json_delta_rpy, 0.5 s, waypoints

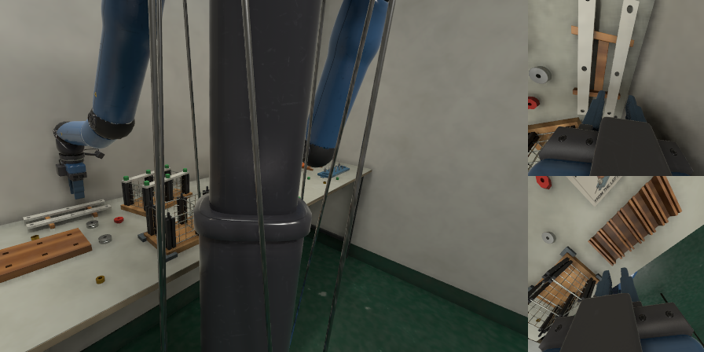R 418 -12 165, 1 0 -100, 25 -97 0, 19. L 405 616 75, 7 8 -99, 70 71 11, 39. Base. Camera -466 22 439, 95 -10 -30, -8 -99 7

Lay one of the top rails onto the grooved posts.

{"right": {"position": {"x": 0.0, "y": 0.1, "z": 0.0}}, "left": {"position": {"x": -0.3, "y": 0.1, "z": -45.3}, "rotation": {"roll": -0.3, "pitch": -0.4, "yaw": 0.0}}, "base": {"forward": 0.1, "left": 0.0, "turn_left": 0.0}}
